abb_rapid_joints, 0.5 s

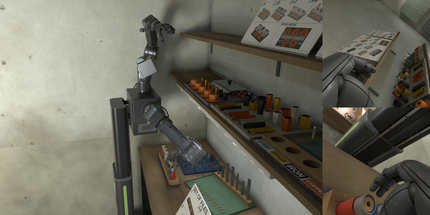R joints 47 59 -93 133 85 -62 -90, 195 -129 926, 6 15 -99, -88 47 2, 34, tips 12 16 104, 20 62 105, 5 62 105, -8 34 52, -19 33 48. L joints 157 21 -63 81 124 -65 25, 180 -84 1701, 30 -53 -80, -18 79 -59, 81, tips 13 10 103, 18 -89 104, 3 -90 105, -11 -90 102, -24 -88 86. Torso joints 850. Base. Camera -227 -1563 1816, 23 92 -32, 97 -25 -2
T_ROB_R: MoveAbsJ [47.5,59.3,-93.5,132.6,84.6,-61.9,-90.1], vmax, fine, tool0;
T_ROB_R: g_MoveTo 33.7;
T_ROB_R: Set_thumb [11.9,15.7,103.8];
T_ROB_R: Set_index [20.1,61.7,105.0];
T_ROB_R: Set_middle [5.1,62.3,104.9];
T_ROB_R: Set_ring [-8.1,33.9,52.4];
T_ROB_R: Set_little [-18.5,33.5,47.8];
T_ROB_L: MoveAbsJ [156.6,21.1,-62.6,80.5,124.3,-64.8,24.6], vmax, fine, tool0;
T_ROB_L: g_MoveTo 80.6;
T_ROB_L: Set_thumb [12.6,10.3,103.3];
T_ROB_L: Set_index [17.7,-89.0,104.3];
T_ROB_L: Set_middle [3.3,-89.5,105.3];
T_ROB_L: Set_ring [-10.5,-90.1,102.1];
T_ROB_L: Set_little [-23.7,-87.9,85.7];
Set_torso [850.2];
Set_base [0.0,0.0,0.0];

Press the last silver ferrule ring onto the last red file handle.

T_ROB_R: MoveAbsJ [50.8,54.0,-93.5,131.9,85.5,-70.3,-79.4], vmax, fine, tool0;
T_ROB_R: Set_thumb [12.0,15.9,103.8];
T_ROB_R: Set_index [20.1,61.5,104.9];
T_ROB_R: Set_middle [4.6,62.8,104.8];
T_ROB_R: Set_ring [-8.1,33.6,55.3];
T_ROB_R: Set_little [-18.0,32.8,49.6];
T_ROB_L: MoveAbsJ [156.6,21.1,-62.5,80.6,124.3,-64.8,24.7], vmax, fine, tool0;
Set_base [0.1,0.0,0.0];
